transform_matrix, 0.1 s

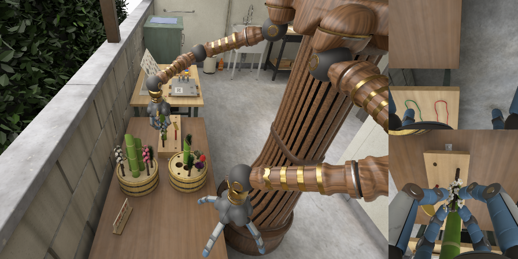R 689 -119 237, -10 -10 -99, 70 -72 0, 31, tips 0 -25 178, 27 0 178, 0 25 179, -24 0 179. L 429 518 227, 0 -1 -100, -73 -69 0, 195, tips 0 136 159, 138 0 162, 0 -138 162, -138 0 162. Base. Camera 633 910 1004, -11 -78 -62, -99 10 5
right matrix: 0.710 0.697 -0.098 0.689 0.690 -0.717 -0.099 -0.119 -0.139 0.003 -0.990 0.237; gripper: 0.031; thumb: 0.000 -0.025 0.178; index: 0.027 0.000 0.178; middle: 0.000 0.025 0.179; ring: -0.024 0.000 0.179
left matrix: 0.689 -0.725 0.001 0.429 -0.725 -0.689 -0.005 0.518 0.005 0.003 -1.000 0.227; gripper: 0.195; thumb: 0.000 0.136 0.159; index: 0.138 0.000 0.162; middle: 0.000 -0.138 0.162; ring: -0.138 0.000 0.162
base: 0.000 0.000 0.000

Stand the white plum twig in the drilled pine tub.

right matrix: 0.710 0.697 -0.098 0.690 0.690 -0.717 -0.099 -0.119 -0.139 0.003 -0.990 0.242; gripper: 0.016; thumb: 0.000 -0.023 0.177; index: 0.022 0.000 0.176; middle: 0.000 0.020 0.176; ring: -0.017 0.000 0.176
left matrix: 0.689 -0.725 0.001 0.429 -0.725 -0.689 -0.005 0.519 0.005 0.003 -1.000 0.227; index: 0.138 0.001 0.162; ring: -0.137 0.000 0.161
